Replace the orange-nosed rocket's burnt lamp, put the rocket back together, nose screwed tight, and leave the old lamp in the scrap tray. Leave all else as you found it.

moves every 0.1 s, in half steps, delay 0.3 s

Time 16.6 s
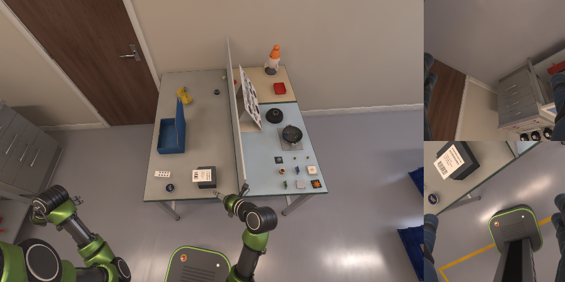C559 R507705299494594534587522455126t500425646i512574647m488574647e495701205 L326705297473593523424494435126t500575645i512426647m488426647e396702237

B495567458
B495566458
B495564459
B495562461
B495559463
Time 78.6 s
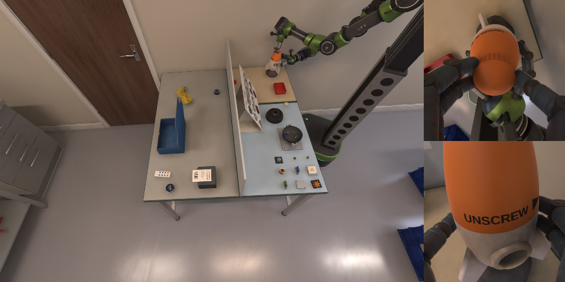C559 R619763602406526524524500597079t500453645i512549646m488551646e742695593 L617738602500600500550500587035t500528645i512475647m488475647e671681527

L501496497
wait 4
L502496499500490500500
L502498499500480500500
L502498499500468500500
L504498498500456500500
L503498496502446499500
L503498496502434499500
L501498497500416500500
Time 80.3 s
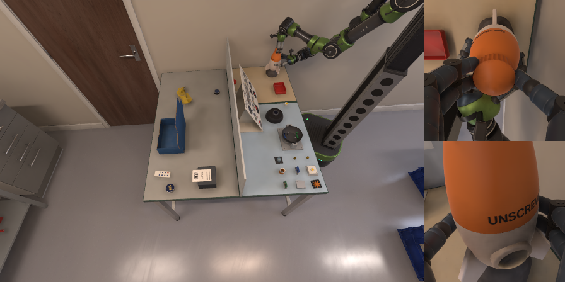C559 R619763602406526523524500597079t500453645i512549646m488550646e742694593 L617738602501600499483501598035t500528645i512475647m488475647e680686522

hold
hold
L502498499501498502500
hold
hold
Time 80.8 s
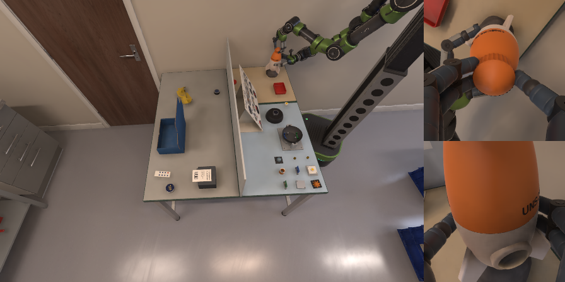C559 R619763602406526523524500597079t500453645i512549646m488550646e742694593 L617738602500600500449500586035t500528645i512475647m488475647e683687522

L501500497500502500500t500482495i500515496m500516495
L501500497500510500500t500494499i500505499m500506499
L501500497500544500500t500501500i500499500m500499500
L501500497500584500500t500502500i500498500m500498500
L501500497500616500500t500502500i500497500m500496500
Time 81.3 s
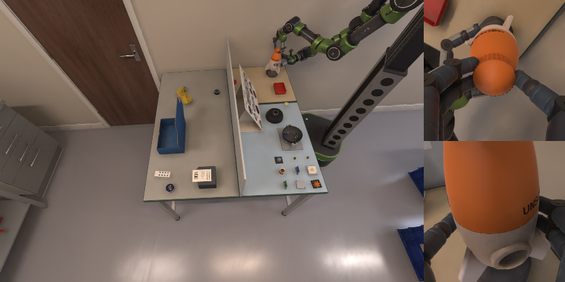C559 R619763602406526523524500597079t500453645i512549646m488550646e742694593 L617738603500600500450500587036t500528645i512475647m488475647e683687522

L501498497502630499500t500502500i500496500m500496500
L500496500504636498500
L500496500504638498500
L501496502504638498500t500500499
L501496502502638499500
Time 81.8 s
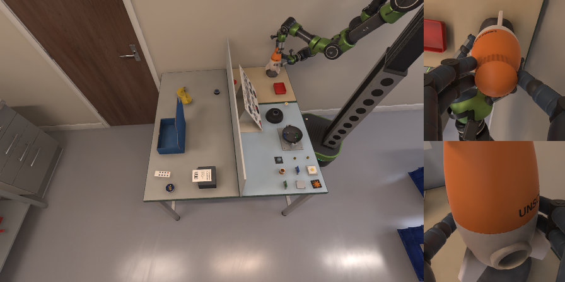C559 R619763602406526524525500597079t500453645i512549646m488550646e742694593 L618739602500600499508502600044t500533645i512472647m488471647e676684524

L501496502502638499500
L503496501501638497500
L503496501501638497500
L504494500501632497500
L505494497501596497500
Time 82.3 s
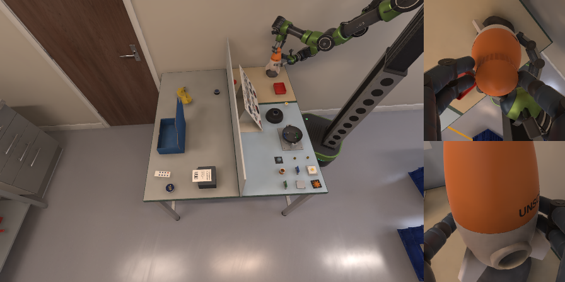C559 R619763602406526524524500597079t500453645i512549646m488550646e742694593 L617739602499600500586501552046t500533644i512470647m488470647e664672535

L505494497499556498500t500499501
Li500498500m500498500
Lt500499501
Lm500499500
hold
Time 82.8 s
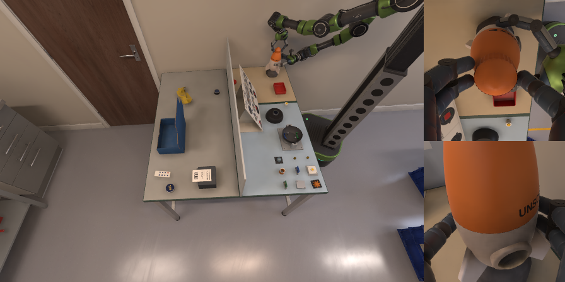C559 R619763602406526523524500597079t500453645i512549646m488550646e742695593 L617738603500600501599500485046t500533645i512470647m488470647e658661544

Lt500496500i500505500m500505500
Lt500495500m500506500
L502498499500498500500t500495500i500505500
Lt500495499i500503499m500503499
L501498497500490500500t500488497i500507498m500507498
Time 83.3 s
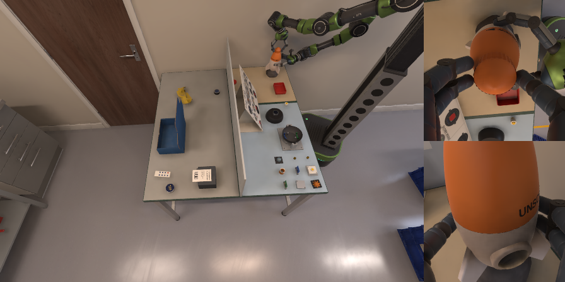C559 R619763602406526524524500597079t500453645i512549646m488550646e742694593 L617738602500600500599500483042t500530646i512472647m488472647e658661545

L501498497500456500500t500484495i500511497m500511497
L501498497501416502500t500485495i500510497m500509497
L501498497501386502500t500485496i500512497m500511497
L503498496502370499500i500511497
L503498496502364499500
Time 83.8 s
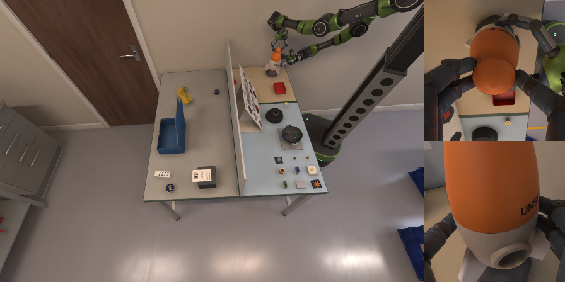C559 R619763602406526523524500597079t500453645i512549646m488550646e741694593 L617738603500600500600500509037t500528645i512473646m488474646e659664542

L503498496502360499500
L504498498502360499500
L504498498502360499500
L504498498503360501500
L504498498503360501500
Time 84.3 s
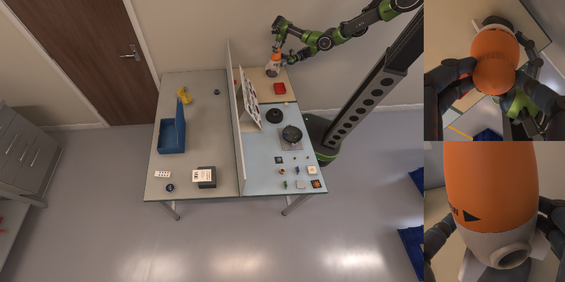C559 R619763602406526523524500597079t500453645i512549646m488550647e741694593 L617738602500600499553501585037t500528645i512474646m488475646e669679529

L501498497502360504500
L502498499502368504500
L500498500502402504500
hold
hold
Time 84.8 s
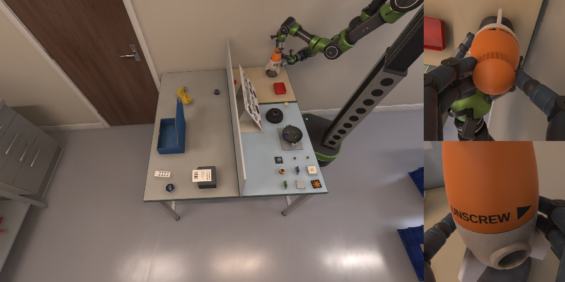C559 R619763602406526523524500597079t500453645i512549646m488550647e742694593 L618738602501600499471501596037t500528645i512474646m488475646e681687522

L502498499501492502500
L501498497
hold
Lt500489497i500508498m500507498
Lt500496499i500503499m500503499
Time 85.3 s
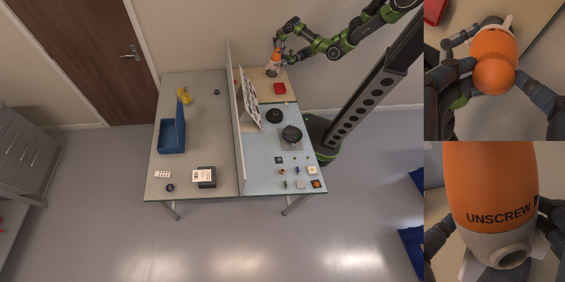C559 R619763602406526523524500597079t500453645i512549646m488550647e742694593 L617738603500600500449500586037t500528645i512473646m488474646e683687522

L501498497500510500500t500501500i500499500m500499500
L501498497500544500500t500502500i500498500m500498500
L501498497500584500500t500503500i500497500m500497500
L501498497500616500500
L502498499500632500500
L501498502502636499500
L501498502504638498500
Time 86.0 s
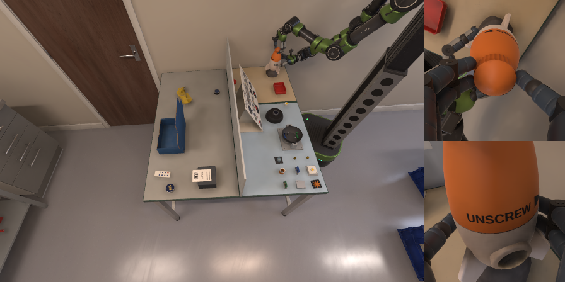C559 R619763602406526524524500597079t500453645i512549646m488550647e742694593 L617738602500600499481501598044t500532645i512470646m488471646e680686522

L501496502504638498500
L500496500504638498500t500499500
L500496500502638499500
L503496501501638497500
L503496501499638498500
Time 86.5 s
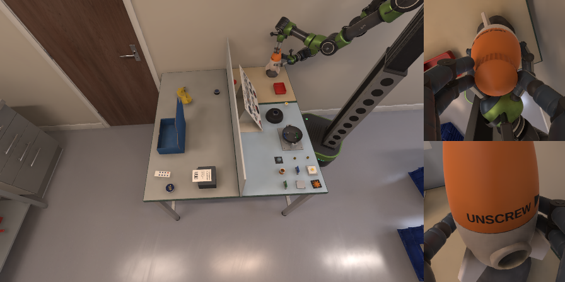C559 R619763602406526524525500597079t500453645i512549646m488550647e742694593 L617738602499600500568501573045t500533645i512470646m488471646e669678530

L504494500499630498500
L505494497499596498500
hold
L505496497499524498500
Li500499500m500498500
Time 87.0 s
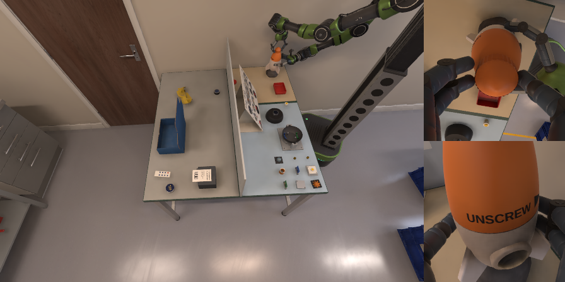C559 R619763602406526524524500597079t500453645i512549646m488550647e742694593 L617738603499600500600501494045t500533645i512470646m488471646e659663543

hold
hold
Lt500497500i500504500m500504500
L501498497500498500500t500496500
Lt500496500i500504500
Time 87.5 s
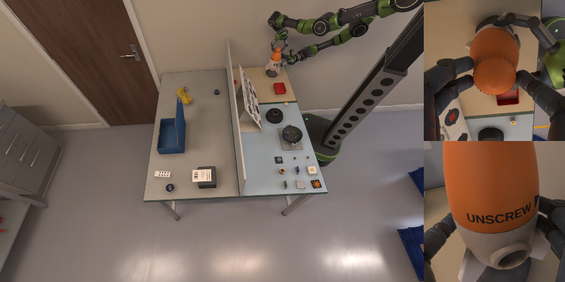C559 R619763602406526524524500597079t500453645i512549646m488550647e742694593 L617738602500600500599500483046t500532645i512469646m488469646e658661545

L501498497500490500500t500498500i500501500m500501500
L501498497500456500500t500490497i500507498m500507498
L501498497501416502500t500481494i500513496m500513496
L501498497501386502500t500478492i500515495m500515495
L503498496502370499500t500479493i500515496m500515496
